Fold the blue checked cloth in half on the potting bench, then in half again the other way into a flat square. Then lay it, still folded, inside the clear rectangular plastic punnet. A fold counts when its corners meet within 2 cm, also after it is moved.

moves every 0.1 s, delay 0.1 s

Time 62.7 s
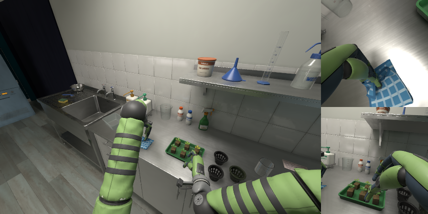C528 R533637355483571569543443570022t516514647i515569644m506534580e600554273 L469677437482593468455463419000t516470646i515456645m506462571e472565356

Lt501474497
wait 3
L499498499
hold
hold
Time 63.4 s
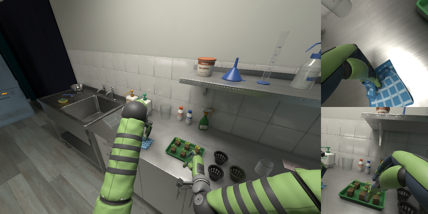C528 R533637355483571569543443570022t516514647i515569644m506534580e601553273 L469677437482593468455463419000t516470646i515456645m506462571e472565356

hold
L500499499499500500500
L501499501496500502500e513511506
L501500503492500505500
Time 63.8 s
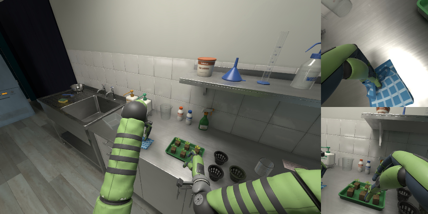C528 R533637355483571569543442570022t516514646i515569644m506534580e601553273 L468677438482593467455462419000t516470646i515456645m506462571e472565356

L502501505487500508500e533536518
L502502506484500510500e533546521
L501502505485500509500e528547521
L502501504488500508500e518540517
